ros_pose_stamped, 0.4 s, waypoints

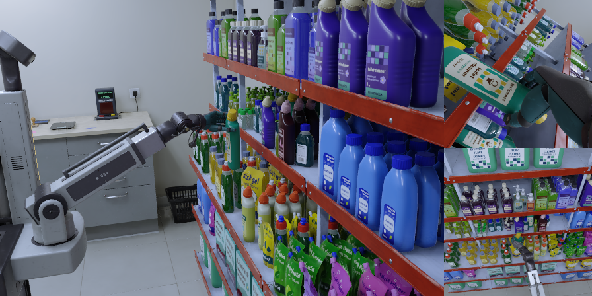R 763 145 417, 95 -24 -19, 24 97 0, 63, tips 15 7 123, 22 85 123, 5 84 123, -12 83 119, -28 79 107. Base. Camera 328 -1575 832, 21 94 -27, 97 -23 -4
pose: {position: {x: 0.7630, y: 0.1451, z: 0.4168}, orientation: {x: 0.092, y: 0.765, z: -0.079, w: 0.633}}
gripper: {position: 0.0627}
thumb: {thumb_x: 0.0151, thumb_y: 0.0069, thumb_z: 0.1231}
index: {index_x: 0.0218, index_y: 0.0853, index_z: 0.1229}
middle: {middle_x: 0.0046, middle_y: 0.0839, middle_z: 0.1232}
ring: {ring_x: -0.0121, ring_y: 0.0829, ring_z: 0.1192}
little: {little_x: -0.0277, little_y: 0.0793, little_z: 0.1069}
base: {forward: 0.0000, left: 0.0000, turn_left: 0.000}

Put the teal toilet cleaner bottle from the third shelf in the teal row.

pose: {position: {x: 0.7893, y: 0.0909, z: 0.4796}, orientation: {x: 0.092, y: 0.764, z: -0.079, w: 0.634}}
gripper: {position: 0.0477}
thumb: {thumb_x: 0.0103, thumb_y: 0.0379, thumb_z: 0.1161}
index: {index_x: 0.0205, index_y: 0.0661, index_z: 0.1220}
middle: {middle_x: 0.0039, middle_y: 0.0699, middle_z: 0.1209}
ring: {ring_x: -0.0125, ring_y: 0.0791, ring_z: 0.1196}
little: {little_x: -0.0270, little_y: 0.0786, little_z: 0.1069}
base: {forward: -0.0001, left: 0.0001, turn_left: 0.000}
